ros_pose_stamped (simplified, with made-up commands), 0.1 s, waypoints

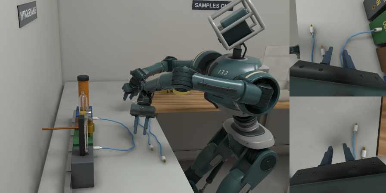R 439 -442 862, 18 -55 -82, -95 -30 -1, 32. L 470 6 863, 24 52 -82, 91 -42 0, 32. Base. Camera 765 1182 1472, -24 -91 -34, -97 24 4
right_pose: {position: {x: 0.4392, y: -0.4424, z: 0.8625}, orientation: {x: 0.769, y: -0.564, z: 0.247, w: 0.173}}
right_gripper: {position: 0.0323}
left_pose: {position: {x: 0.4701, y: 0.0059, z: 0.8631}, orientation: {x: -0.804, y: -0.513, z: -0.254, w: 0.161}}
left_gripper: {position: 0.0323}
base: {forward: 0.0000, left: 0.0000, turn_left: 0.000}

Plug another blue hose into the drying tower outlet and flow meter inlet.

right_pose: {position: {x: 0.4027, y: -0.4811, z: 0.8545}, orientation: {x: 0.695, y: -0.654, z: 0.221, w: 0.200}}
left_pose: {position: {x: 0.4355, y: -0.0064, z: 0.8551}, orientation: {x: -0.734, y: -0.608, z: -0.236, w: 0.190}}
base: {forward: 0.0000, left: 0.0001, turn_left: 0.000}
